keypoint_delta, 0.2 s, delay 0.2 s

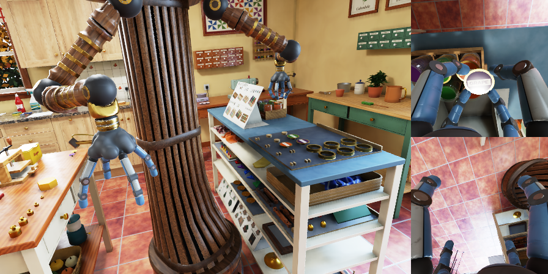R -280 350 633, 0 100 0, 73 0 68, 195, tips 0 -110 179, 109 0 179, 0 109 179, -109 0 179. L 514 345 1772, -1 100 -1, 83 0 -56, 63, tips 0 41 179, 42 0 178, 0 -42 178, -41 0 178. Base. Camera 505, -3 33 94, 100 9 0

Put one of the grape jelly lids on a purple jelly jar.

R500500500500500500500500500m500500500 L474482610499501506505501499t500499499i499500499m500502499r502500500 B500500500
